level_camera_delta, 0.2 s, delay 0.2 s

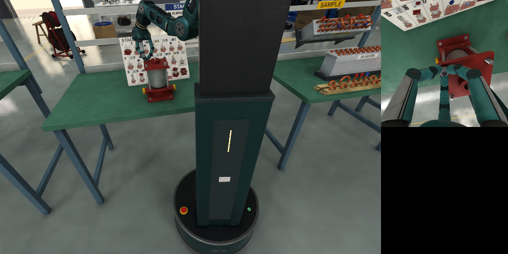R -261 337 1076, 3 100 -2, 85 -3 -52, 12, tips 0 -14 152, 12 7 152, -13 7 152. Base. Camera 1328, -2 62 79, 100 3 0

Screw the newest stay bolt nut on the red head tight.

R500499500500497500500t500499500i500500499m499500500 B500500500
